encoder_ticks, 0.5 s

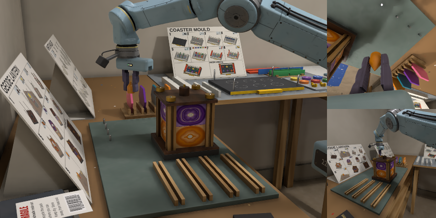R joints 21 60 -32 48 1 93 62, 637 -372 163, 0 0 -100, 71 -71 0, 21. Torso joints 529. Base. Camera 804 655 406, -25 -92 -29, -97 26 0
2292,2736,1683,2593,2054,3101,2754,21,529,0,0,2048

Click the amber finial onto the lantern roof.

2162,2525,1648,2941,2069,2954,2783,0,529,0,0,2048
